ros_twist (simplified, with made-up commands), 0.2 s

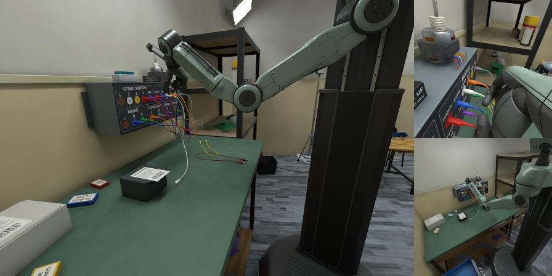R 320 -676 1137, 8 -49 -87, -96 -26 6, 7, tips 20 38 129, 24 74 131, 8 53 78, -13 50 70. Base. Camera 868 90 1173, -69 -67 -28, -69 73 -3

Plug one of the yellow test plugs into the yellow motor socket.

twist: {linear: {x: -0.188, y: 0.037, z: -0.056}, angular: {x: -0.11, y: -0.04, z: 0.14}}
gripper: {position: 0.019}
thumb: {thumb_x: 0.005, thumb_y: -0.030, thumb_z: 0.003}
index: {index_x: -0.003, index_y: 0.025, index_z: -0.004}
middle: {middle_x: -0.002, middle_y: 0.001, middle_z: 0.016}
ring: {ring_x: 0.000, ring_y: -0.003, ring_z: 0.017}
cmd_vel: {linear: {x: 0.000, y: 0.000}, angular: {z: 0.00}}
